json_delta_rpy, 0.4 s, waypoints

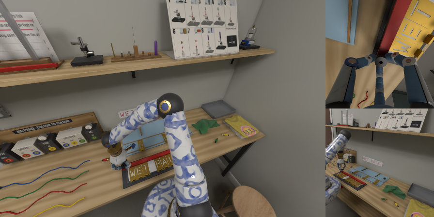R 392 234 898, -1 -1 -100, -98 20 1, 23, tips 0 -18 147, 20 11 147, -16 8 146. Base. Camera 21 121 1577, 73 -27 -62, -35 -94 0

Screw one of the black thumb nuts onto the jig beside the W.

{"arm": {"position": {"x": -0.6, "y": -1.5, "z": 0.6}, "rotation": {"roll": 0.0, "pitch": -0.5, "yaw": -48.5}, "grip": 0.06, "thumb": {"thumb_x": 0.0, "thumb_y": 10.6, "thumb_z": -4.5}, "index": {"index_x": -11.9, "index_y": -6.3, "index_z": -5.4}, "middle": {"middle_x": 10.6, "middle_y": -5.8, "middle_z": -5.4}}, "base": {"forward": -0.2, "left": 0.0, "turn_left": 0.0}}
